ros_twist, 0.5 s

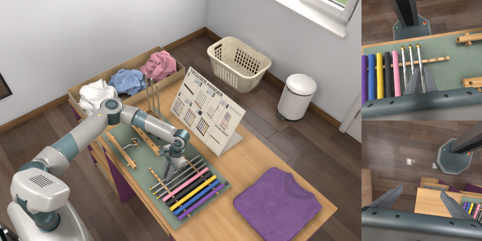R 332 -506 312, 0 0 -100, 0 100 0, 128. L 566 99 42, -34 0 -94, 0 100 0, 17. Base. Camera 143 -552 1442, 39 49 -78, 79 -62 0

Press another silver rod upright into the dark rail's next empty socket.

right_twist: {linear: {x: 0.000, y: 0.000, z: 0.000}, angular: {x: 0.00, y: 0.00, z: 0.00}}
right_gripper: {position: 0.128}
left_twist: {linear: {x: 0.000, y: 0.000, z: -0.009}, angular: {x: 0.00, y: 0.00, z: 0.00}}
left_gripper: {position: 0.018}
cmd_vel: {linear: {x: 0.000, y: 0.000}, angular: {z: 0.000}}
